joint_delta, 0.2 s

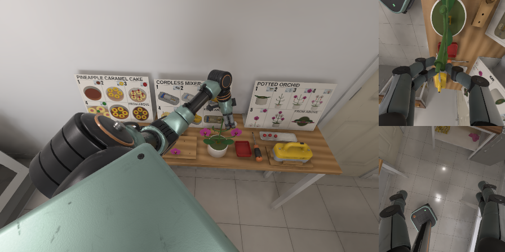R joints 44 92 120 -93 116 -42, 380 -495 640, 35 -30 -89, -45 -89 12, 126, tips 0 -75 146, 12 74 147, -12 74 147. L joints 28 25 78 42 -98 -136, 583 337 230, 17 -31 -93, 71 69 -10, 12, tips 0 13 144, 12 -17 146, -12 -15 146. Torso joints 925. Base. Head 50 50. Camera 102 58 833, 41 50 -77, 77 -64 0

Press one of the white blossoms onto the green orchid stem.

R500499500499501500500t500500500i500500500m500500500 L502497494494501497488t500485493i500514494m500514495 B500500500 E499500
